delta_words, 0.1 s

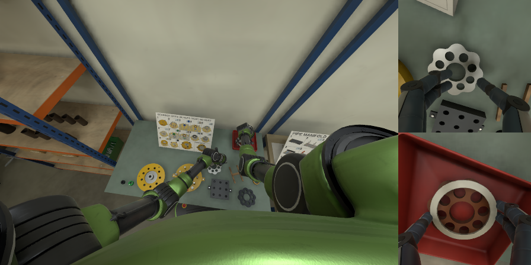R 365 985 480, 0 100 0, -95 0 -30, 106, tips 0 -64 145, 12 59 146, -12 59 147. L 131 958 278, -2 100 0, 99 2 13, 42, tips 0 30 145, 12 -29 146, -12 -29 146. Base. Head -11 60. Camera 1828, 0 87 50, 100 0 0

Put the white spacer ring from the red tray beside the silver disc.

R up 10 close 15t500513502i500488501m500491501 L left 2 up 8 close 1t500500500i500500500m500500500 B500500500
